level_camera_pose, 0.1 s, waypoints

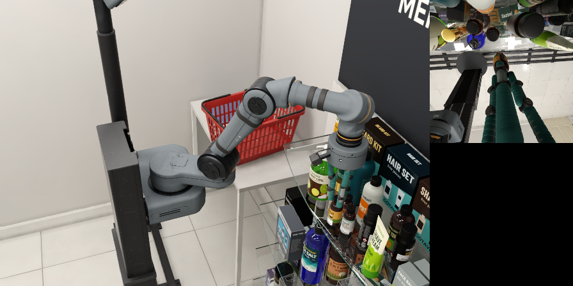R 336 897 952, 1 100 -1, 86 -2 -51, 23. Base. Camera 1399, 0 59 80, 100 1 0
R584724488501600499586498449023 B500500500

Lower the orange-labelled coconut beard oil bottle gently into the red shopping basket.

R580722490501600499581499442014 B500499500
